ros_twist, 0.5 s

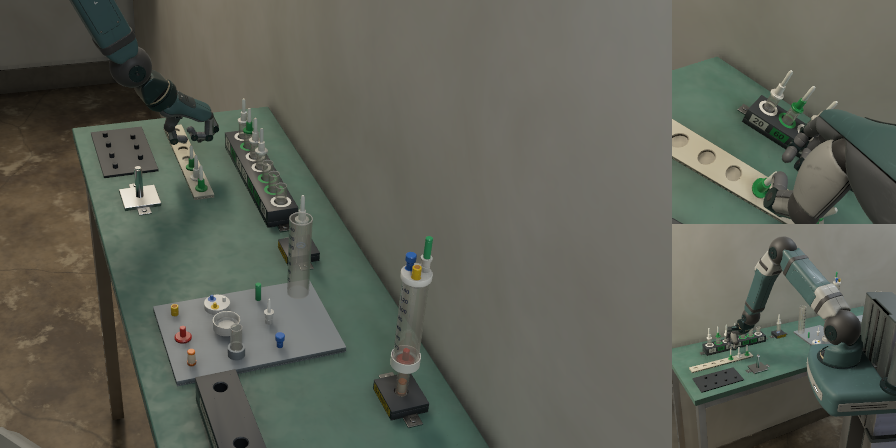R 405 -483 64, 16 6 -98, 34 -94 0, 7, tips 17 31 106, 18 63 108, 6 43 74. Base. Camera -1209 -820 980, 83 2 -56, 6 -100 6

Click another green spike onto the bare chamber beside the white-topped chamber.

twist: {linear: {x: -0.001, y: 0.002, z: -0.024}, angular: {x: 0.00, y: 0.00, z: 0.00}}
gripper: {position: 0.007}
thumb: {thumb_x: 0.000, thumb_y: 0.000, thumb_z: 0.000}
index: {index_x: 0.000, index_y: 0.000, index_z: 0.000}
middle: {middle_x: 0.000, middle_y: 0.000, middle_z: 0.000}
cmd_vel: {linear: {x: 0.000, y: 0.000}, angular: {z: 0.000}}
